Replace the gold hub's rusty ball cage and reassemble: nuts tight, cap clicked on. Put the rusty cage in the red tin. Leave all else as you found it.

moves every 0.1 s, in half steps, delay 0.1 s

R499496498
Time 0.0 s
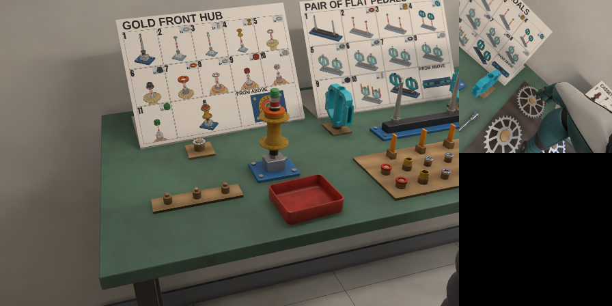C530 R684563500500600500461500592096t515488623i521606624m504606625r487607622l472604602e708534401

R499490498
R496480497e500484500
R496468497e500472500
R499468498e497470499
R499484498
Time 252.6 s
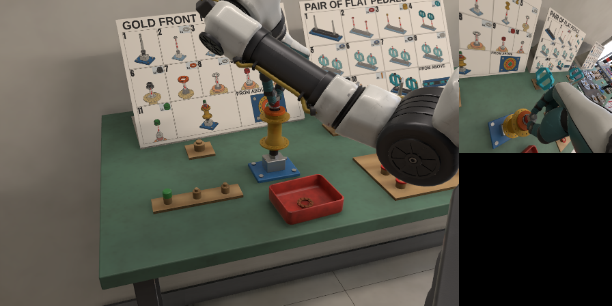C530 R516573437500600500554500584005t514533624i516560625m507545563r490543556l478541551e557560369

R500496500500412500500t500497500i500503500
R502496499500392500500t500495500i499506500
R504496498500388500500t500495500i499507500m500501503r500500503l500499504
R503496496500388500500t500496500m500498507r500498506l500499503
R499496494498392501500t501498500m499498508r500499504l501498506
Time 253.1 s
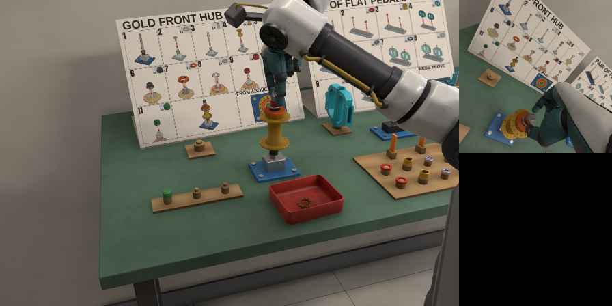C530 R516573438501600500482500598014t514527624i515566625m507546564r490543557l478541552e580563374

R496496493498394501500t501500500m499499504r500497504
R497496495499396503500m499501503r500498504l500500503
R496496497499404503500m500500502l500500502
R497494499499414503500m500500502l500500502
R497494499498418501500m500500502r500501501
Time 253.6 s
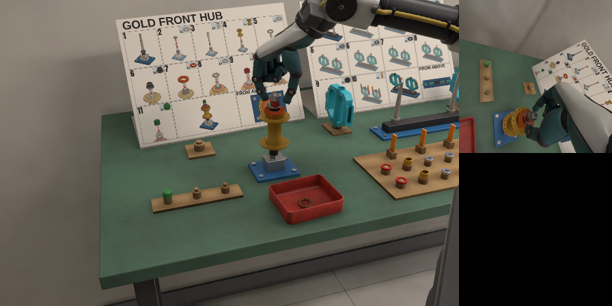C530 R516573437501600501406501534016t515525624i515569625m506544572r490539565l478539558e609540393

R498496501498418501500m500500502r500501501
R497496499498418501500m500500502
R497496499498414501500
R497496499500406500500
R496496497500404500500
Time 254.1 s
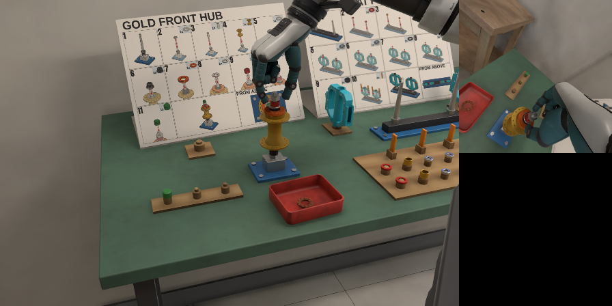C530 R516573438500600500409500458016t515526624i515569625m506543574r490540566l478539560e599537398

R497496495500418500500
R499496494500438500500
R502496495501468497500
R503496496501490497500
hold
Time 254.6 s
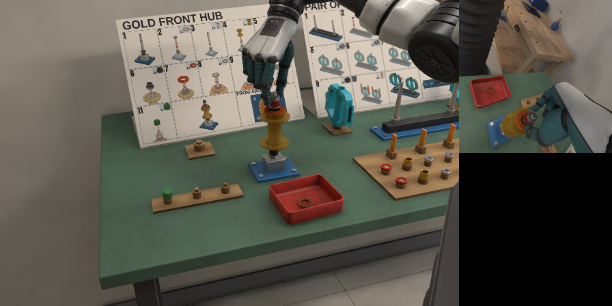C530 R515573437499600500445500416016t515526624i515569625m506543574r490540566l478539560e575538398

hold
hold
hold
Rt500510500i501490500
Rt501504499i501496499
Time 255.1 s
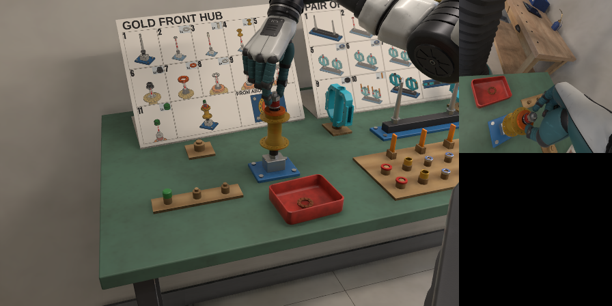C530 R516573437500600500445500417015t515526624i515568625m506543574r490540566l478539560e574538398

Rt500503500i500497500
Rt500503500
Rt500502501i499502501
R501496497500502500500t500503500
R501496497500510500500t500502499i500496499
R503496496500524500500t501508497i502489497m500500498r500500498l501500498
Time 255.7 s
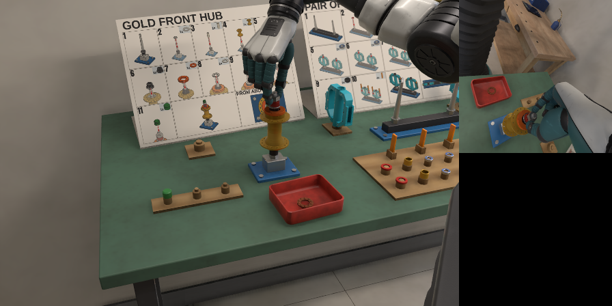C530 R516573438500600500444500417007t515533624i515565626m506544574r490540566l478539560e574538398

R503496496500548500500t501514495i502483495m500500497r500500497
R503496496500570500500i502485495m500500497l501500497
R504496498500586500500t502515495i502485495m500500497r500500497
R504496498501590502500m500500497r500500497l501500498
R503496496501590502500m500500497l501500498
